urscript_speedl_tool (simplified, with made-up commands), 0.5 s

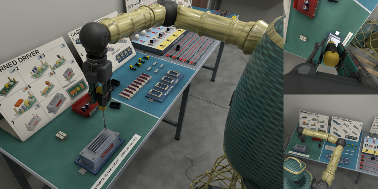R -133 509 615, 0 100 0, 94 0 -34, 31. Base. Camera 726, 2 62 78, 100 -3 0

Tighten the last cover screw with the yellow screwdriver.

speedl(in_tool([0.000, 0.001, -0.001, -0.01, 0.00, -1.93]), a=5)
rq_move(197)
set_base([0.000, 0.000, 0.000])
